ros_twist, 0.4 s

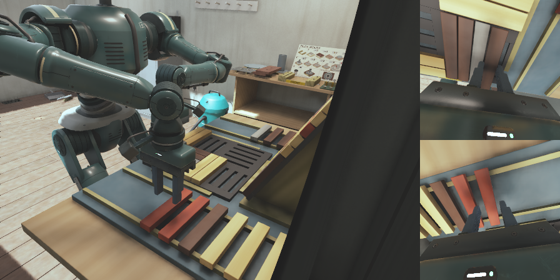R 516 -268 77, 0 0 -100, -100 1 0, 42. L 383 -100 73, -1 0 -100, 0 -100 0, 27. Base. Camera 827 -626 436, -46 77 -43, 84 54 6

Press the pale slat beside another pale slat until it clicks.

right_twist: {linear: {x: 0.001, y: 0.002, z: -0.056}, angular: {x: 0.02, y: 0.01, z: 0.00}}
right_gripper: {position: 0.042}
left_twist: {linear: {x: 0.005, y: 0.001, z: -0.048}, angular: {x: 0.00, y: 0.00, z: 0.02}}
left_gripper: {position: 0.019}
cmd_vel: {linear: {x: 0.000, y: 0.000}, angular: {z: 0.000}}
